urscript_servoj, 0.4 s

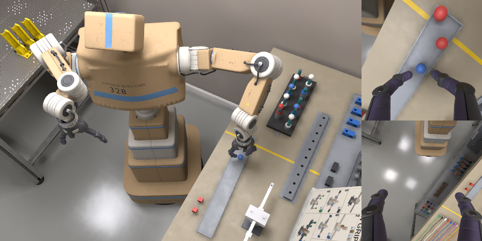R joints 157 -11 -146 67 -65 84 60, 388 -131 1257, 0 0 -100, 0 100 0, 126, tips 0 -74 146, 0 74 147. L joints -41 124 14 117 -50 8 54, 306 447 909, 0 0 -100, -13 99 0, 35, tips 0 26 146, 0 -26 146. Torso joints 517. Base. Camera 947 307 2365, -49 -7 -87, 0 100 -8
servoj([2.7444, -0.1833, -2.5448, 1.1686, -1.1411, 1.4728, 1.0470]) # right
rq_move(0) # right
set_thumb([0.000, -0.074, 0.146]) # right
set_index([0.000, 0.074, 0.147]) # right
servoj([-0.7176, 2.1625, 0.2523, 2.0399, -0.8809, 0.1440, 0.9500]) # left
rq_move(184) # left
set_thumb([0.000, 0.026, 0.146]) # left
set_index([0.000, -0.026, 0.146]) # left
set_torso([0.517])
set_base([0.000, 0.000, 0.0000])

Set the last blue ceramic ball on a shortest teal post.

servoj([-0.7983, 2.1647, 0.2614, 2.0174, -0.8340, 0.1041, 0.9438]) # left
rq_move(187) # left
set_thumb([0.000, 0.024, 0.146]) # left
set_index([0.000, -0.023, 0.146]) # left
